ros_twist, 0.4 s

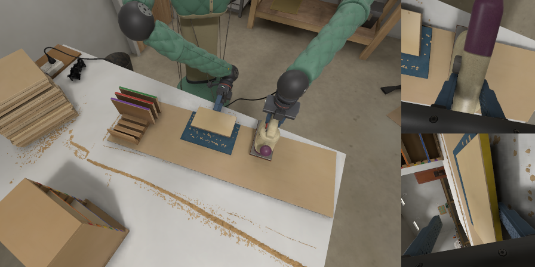R 730 22 857, 86 -41 -31, -28 13 -95, 90. L 896 220 990, 0 0 -100, 42 91 0, 34. Base. Camera 1306 -76 1669, -49 1 -87, 8 100 -3

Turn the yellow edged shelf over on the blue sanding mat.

right_twist: {linear: {x: 0.002, y: 0.002, z: 0.007}, angular: {x: 0.00, y: 0.00, z: 0.00}}
right_gripper: {position: 0.033}
left_twist: {linear: {x: 0.000, y: 0.001, z: 0.000}, angular: {x: 0.00, y: 0.00, z: 0.00}}
left_gripper: {position: 0.024}
cmd_vel: {linear: {x: 0.000, y: 0.000}, angular: {z: 0.000}}
